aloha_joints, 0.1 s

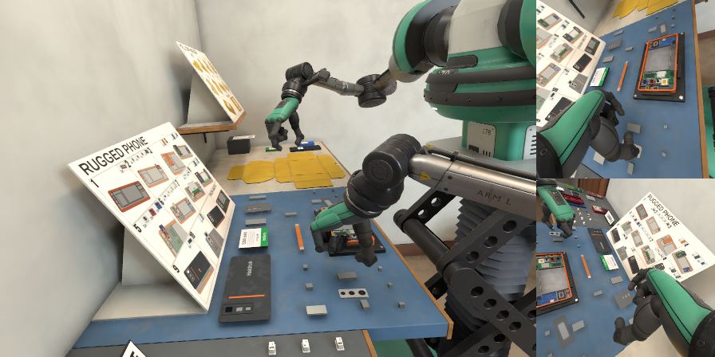R joints 18 64 -13 125 80 -69 -1, 407 -201 169, -11 11 -99, 74 67 0, 36, tips 15 12 112, 15 82 113, 7 44 74, -10 40 66, -22 39 59. L joints 2 50 -21 130 53 -68 -8, 335 141 41, -11 2 -99, -62 78 8, 20, tips 16 -22 107, 17 -70 107, 6 -43 74, -10 -40 65, -21 -39 59. Torso joints 286. Base. Camera 450 574 349, 3 -95 -32, -100 0 -8
[0.030, 0.869, -0.375, 2.278, 0.923, -1.191, -0.137, 0.21, 0.016, -0.022, 0.107, 0.017, -0.070, 0.107, 0.006, -0.043, 0.074, -0.010, -0.040, 0.065, -0.021, -0.039, 0.059, 0.316, 1.117, -0.230, 2.184, 1.391, -1.206, -0.022, 0.37, 0.015, 0.012, 0.112, 0.015, 0.082, 0.113, 0.007, 0.044, 0.074, -0.010, 0.040, 0.066, -0.022, 0.039, 0.059, 0.286, 0.000, 0.000, 0.000]

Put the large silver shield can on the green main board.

[-0.039, 0.861, -0.289, 2.276, 0.869, -1.165, -0.023, 0.21, 0.017, -0.022, 0.106, 0.017, -0.072, 0.108, 0.006, -0.043, 0.075, -0.010, -0.040, 0.067, -0.021, -0.039, 0.060, 0.317, 1.118, -0.229, 2.186, 1.392, -1.207, -0.021, 0.37, 0.015, 0.013, 0.111, 0.015, 0.082, 0.113, 0.007, 0.044, 0.074, -0.010, 0.040, 0.065, -0.021, 0.039, 0.059, 0.285, 0.000, 0.000, 0.000]
